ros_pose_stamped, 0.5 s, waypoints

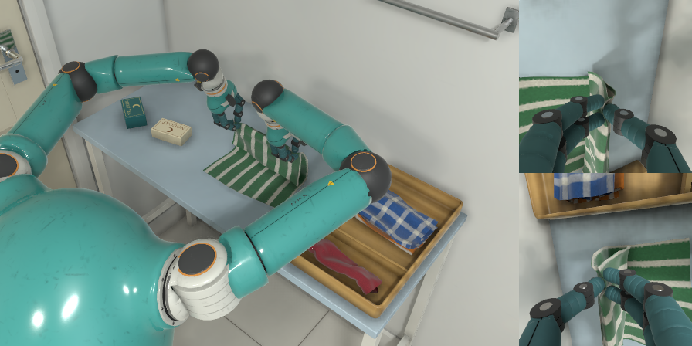R 609 -150 116, 41 -10 -91, -89 20 -42, 0, tips 0 -10 146, 12 5 147, -12 6 147. L 650 37 116, 41 -10 -90, 88 -20 43, 0, tips 0 6 146, 12 -9 147, -12 -8 147. Base. Camera -309 -545 966, 65 34 -68, 47 -88 1
right_pose: {position: {x: 0.6087, y: -0.1504, z: 0.1162}, orientation: {x: -0.611, y: 0.762, z: -0.168, w: 0.131}}
right_gripper: {position: 0.0000}
right_thumb: {thumb_x: 0.0000, thumb_y: -0.0098, thumb_z: 0.1456}
right_index: {index_x: 0.0115, index_y: 0.0053, index_z: 0.1469}
right_middle: {middle_x: -0.0115, middle_y: 0.0064, middle_z: 0.1471}
left_pose: {position: {x: 0.6500, y: 0.0371, z: 0.1164}, orientation: {x: 0.763, y: 0.608, z: 0.135, w: 0.171}}
left_gripper: {position: 0.0000}
left_thumb: {thumb_x: 0.0000, thumb_y: 0.0063, thumb_z: 0.1457}
left_index: {index_x: 0.0115, index_y: -0.0094, index_z: 0.1465}
left_middle: {middle_x: -0.0115, middle_y: -0.0078, middle_z: 0.1472}
base: {forward: 0.0000, left: 0.0000, turn_left: 0.000}

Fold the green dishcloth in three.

right_pose: {position: {x: 0.6472, y: -0.1595, z: 0.1187}, orientation: {x: -0.611, y: 0.762, z: -0.168, w: 0.132}}
right_gripper: {position: 0.0006}
right_thumb: {thumb_x: 0.0000, thumb_y: 0.0049, thumb_z: 0.1387}
right_index: {index_x: 0.0115, index_y: -0.0058, index_z: 0.1417}
right_middle: {middle_x: -0.0115, middle_y: -0.0055, middle_z: 0.1418}
left_pose: {position: {x: 0.6901, y: 0.0286, z: 0.1199}, orientation: {x: 0.765, y: 0.609, z: 0.131, w: 0.165}}
left_thumb: {thumb_x: 0.0000, thumb_y: -0.0082, thumb_z: 0.1389}
left_index: {index_x: 0.0115, index_y: 0.0011, index_z: 0.1424}
left_middle: {middle_x: -0.0115, middle_y: 0.0049, middle_z: 0.1420}
base: {forward: 0.0000, left: -0.0001, turn_left: 0.000}
